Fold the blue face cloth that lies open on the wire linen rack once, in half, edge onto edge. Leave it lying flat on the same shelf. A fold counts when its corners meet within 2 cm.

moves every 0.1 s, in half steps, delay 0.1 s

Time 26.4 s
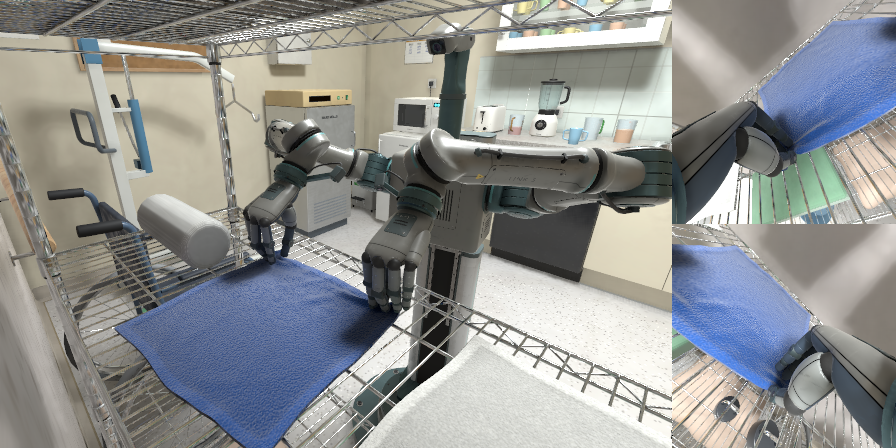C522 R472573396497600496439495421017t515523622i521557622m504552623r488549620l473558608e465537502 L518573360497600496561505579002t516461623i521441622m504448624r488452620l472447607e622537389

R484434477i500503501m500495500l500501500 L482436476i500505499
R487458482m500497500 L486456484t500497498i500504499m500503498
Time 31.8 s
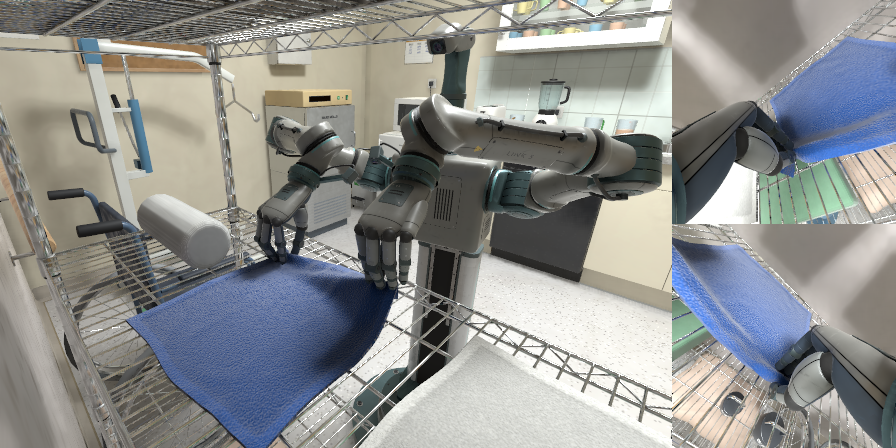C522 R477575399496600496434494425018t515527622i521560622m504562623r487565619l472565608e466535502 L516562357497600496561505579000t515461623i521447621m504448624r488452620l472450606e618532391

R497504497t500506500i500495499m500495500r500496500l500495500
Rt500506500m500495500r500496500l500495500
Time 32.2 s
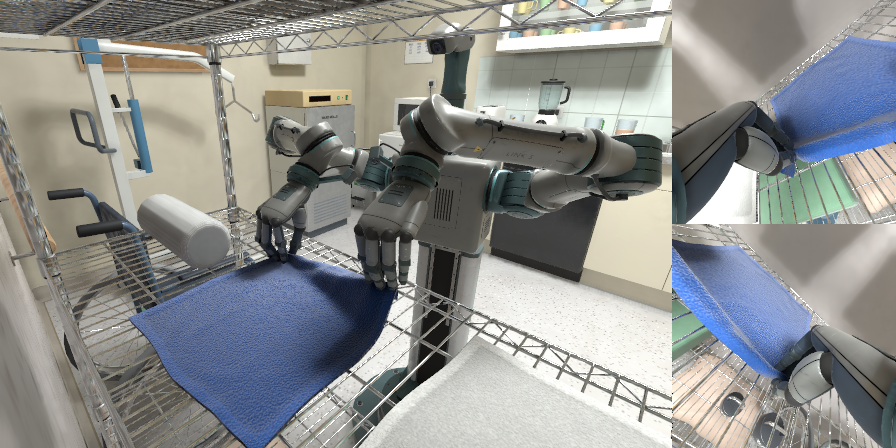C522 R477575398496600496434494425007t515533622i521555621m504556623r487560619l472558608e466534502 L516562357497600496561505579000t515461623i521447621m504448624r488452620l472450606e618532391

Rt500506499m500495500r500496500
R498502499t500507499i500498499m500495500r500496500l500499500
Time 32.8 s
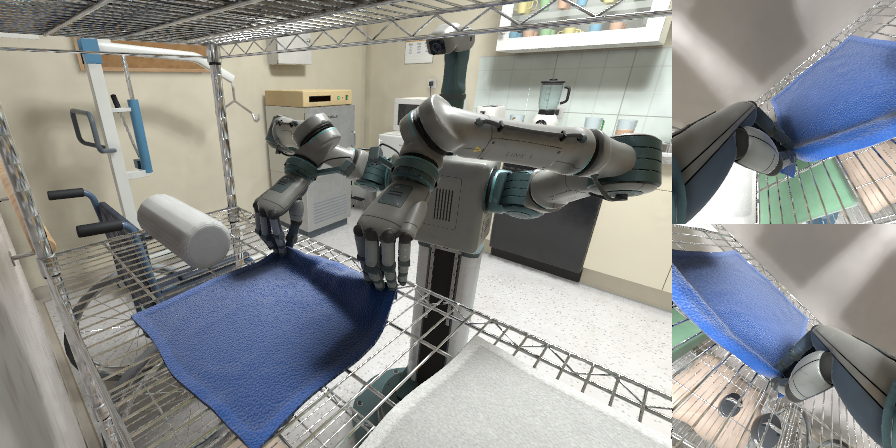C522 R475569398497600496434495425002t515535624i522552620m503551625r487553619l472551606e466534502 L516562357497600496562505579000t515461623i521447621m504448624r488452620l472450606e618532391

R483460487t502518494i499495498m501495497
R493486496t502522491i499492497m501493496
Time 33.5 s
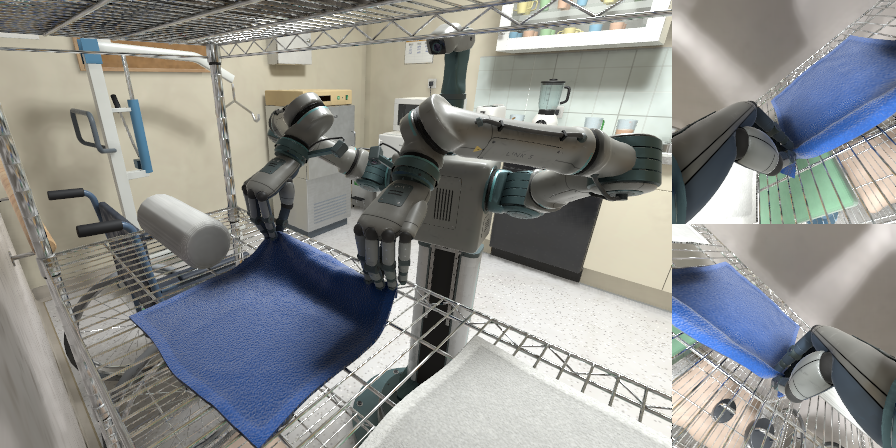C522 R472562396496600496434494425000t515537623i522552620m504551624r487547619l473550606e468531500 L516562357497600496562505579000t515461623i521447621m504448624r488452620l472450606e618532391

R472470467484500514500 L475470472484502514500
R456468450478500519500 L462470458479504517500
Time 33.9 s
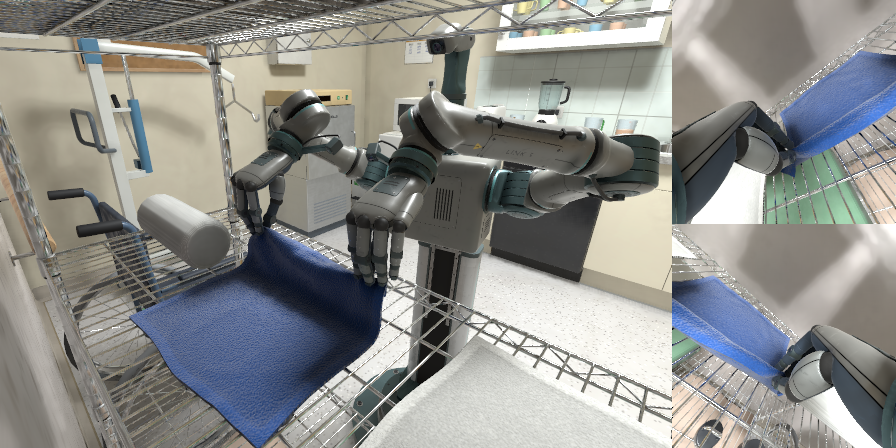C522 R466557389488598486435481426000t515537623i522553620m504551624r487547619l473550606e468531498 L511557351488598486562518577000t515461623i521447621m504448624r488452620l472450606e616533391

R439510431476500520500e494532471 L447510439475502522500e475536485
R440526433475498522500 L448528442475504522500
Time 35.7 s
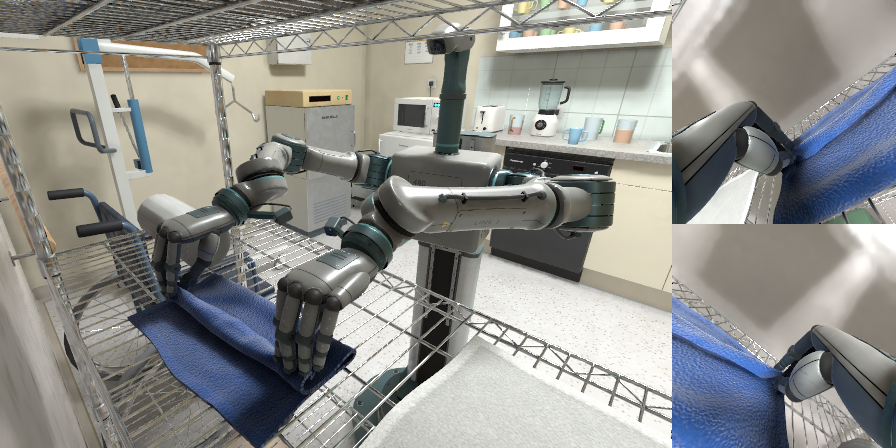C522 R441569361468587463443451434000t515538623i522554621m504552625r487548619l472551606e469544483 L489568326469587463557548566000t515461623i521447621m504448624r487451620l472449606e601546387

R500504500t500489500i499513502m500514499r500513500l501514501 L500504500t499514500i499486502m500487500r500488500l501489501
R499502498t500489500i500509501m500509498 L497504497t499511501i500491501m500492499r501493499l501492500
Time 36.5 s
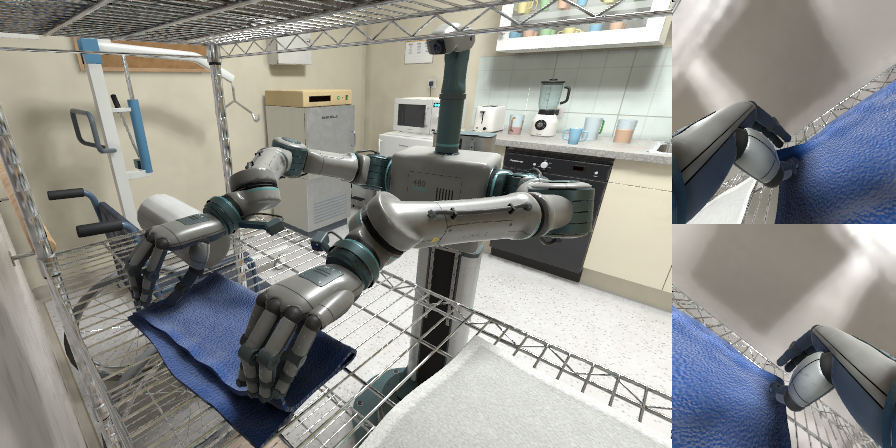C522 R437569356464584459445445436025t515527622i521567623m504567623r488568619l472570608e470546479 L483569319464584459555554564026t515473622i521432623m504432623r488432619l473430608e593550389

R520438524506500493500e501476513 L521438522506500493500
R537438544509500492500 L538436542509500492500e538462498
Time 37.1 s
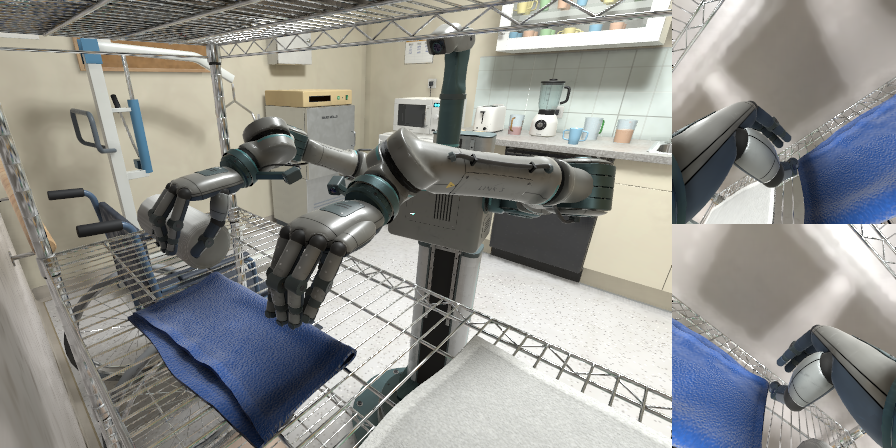C522 R447554368470589466442454433025t515527622i521568623m504567623r488568619l472570608e469537487 L492554330470589466558546568026t515473622i521432623m504432623r488432619l472429608e602540389

R556492568511500491500 L558492568512500489500
R553494563511500491500 L553494563511500491500
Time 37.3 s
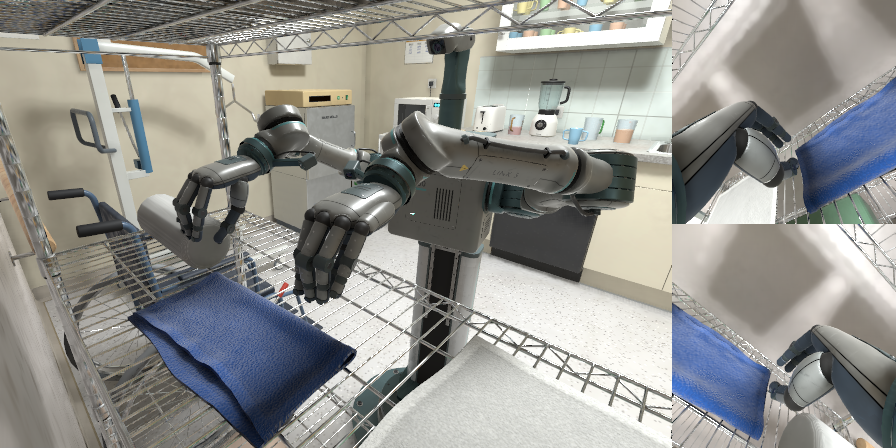C522 R453552375473591469440459431025t515527622i521568623m504567623r488568619l472570608e468534493 L499552337473591469559541569026t515473622i521432623m504432623r488432619l472429608e609537389

R545498552510500493500 L544498550509500492500
R534502541508500494500 L537500539506500493500
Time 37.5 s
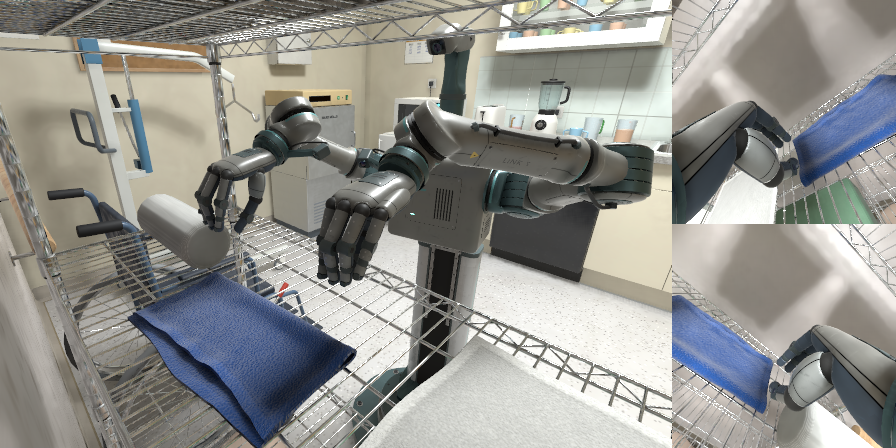C522 R459551382476593472439463430025t515527622i521568623m504567623r488568619l472570608e468532497 L504551345476593472561537571026t515473622i521432623m504432623r488432619l472429608e615535390

R519502522505500495500 L519502522505500495500
L506502508
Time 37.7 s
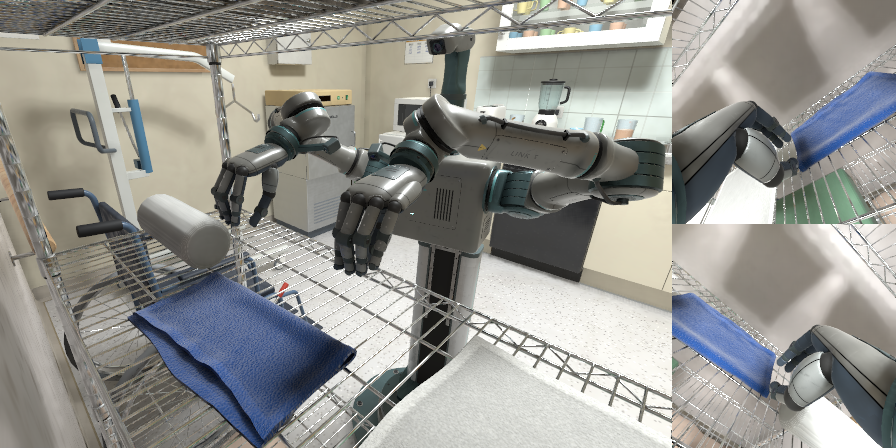C522 R464551387478594474439466429025t515527622i521568623m504567623r488568619l472570608e468531500 L509551349478594474561534571026t515473622i521432623m504432623r488432619l472429608e619534390

hold
hold
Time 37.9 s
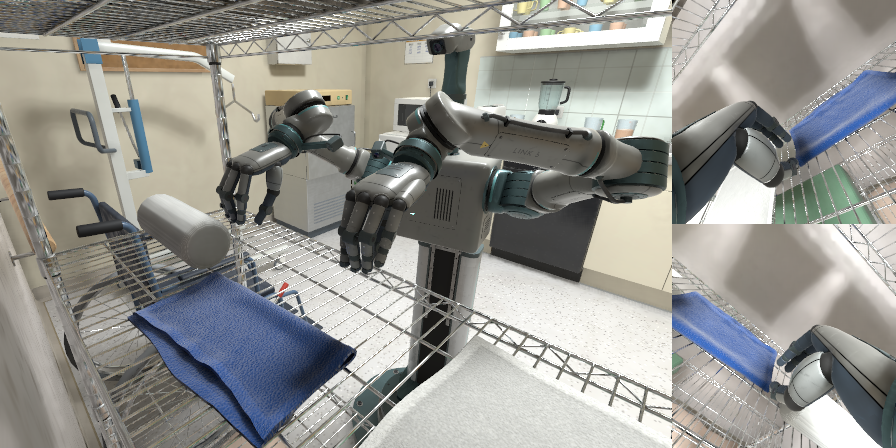C522 R465551388479595475438467428025t515527622i521568623m504567623r488568619l472570608e468531501 L510551350479595475562533572026t515473622i521432623m504432623r488432619l472429608e620533391

hold
hold
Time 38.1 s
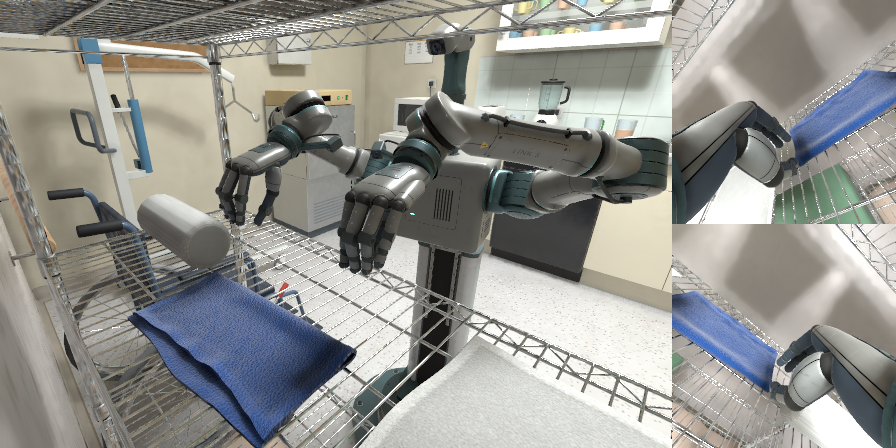C522 R464551388479595476438468428025t515527622i521568623m504567623r488568619l472570608e468531501 L510551350479595476562532572026t515473622i521432623m504432623r488432619l472429608e620533391

hold
hold
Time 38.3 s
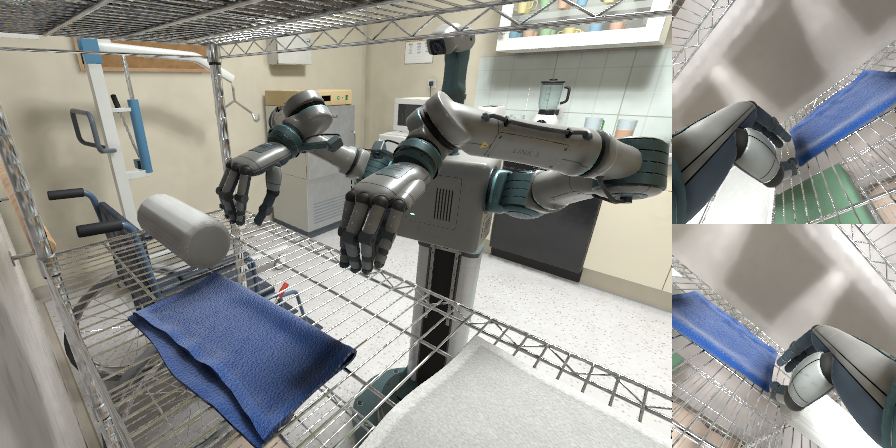C522 R464551388479595476438468428025t515527622i521568623m504567623r488568619l472570608e468531501 L510551350479595475562532572026t515473622i521432623m504432623r488432619l472429608e620533391

hold
hold
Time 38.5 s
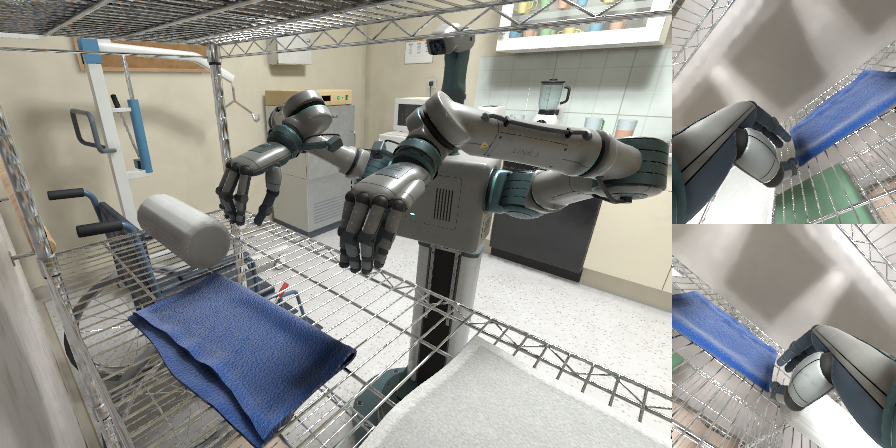C522 R464551388479595476438468428025t515527622i521568623m504567623r488568619l472570608e468531501 L510551350479595476562532572026t515473622i521432623m504432623r488432619l472429608e620533391

hold
hold
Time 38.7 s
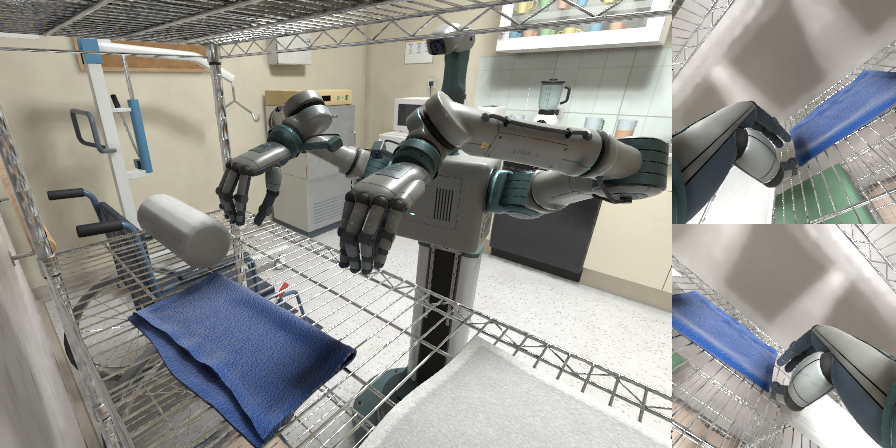C522 R464551388479595476438468428025t515527622i521568623m504567623r488568619l472570608e468531501 L510551350479595476562532572026t515473622i521432623m504432623r488432619l472429608e620533391

hold
hold
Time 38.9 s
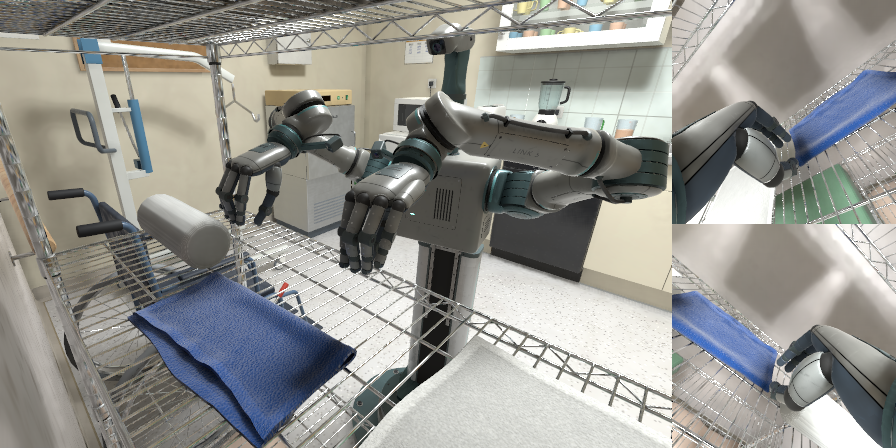C522 R464551388479595476438468428025t515527622i521568623m504567623r488568619l472570608e468531501 L510551350479595476562532572026t515473622i521432623m504432623r488432619l472429608e620533391

done
